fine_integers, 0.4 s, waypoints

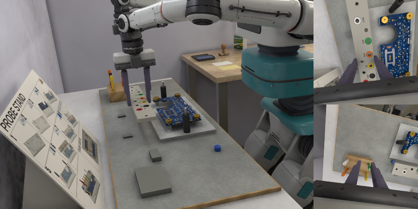R 548 -299 165, 0 0 -100, -17 98 0, 34. L 528 11 101, 1 0 -100, -99 -10 -1, 56. Base. Camera 550 1031 461, -7 -93 -35, -99 11 -9
54754,-29890,16465,-2722,31293,16,3419,52842,1061,10058,-23304,20991,-118,5576,0,0,0

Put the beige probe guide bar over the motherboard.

54769,-29914,16467,-2720,31288,4,3419,43801,292,12422,-23356,21043,-19,4575,-6,-1,-5
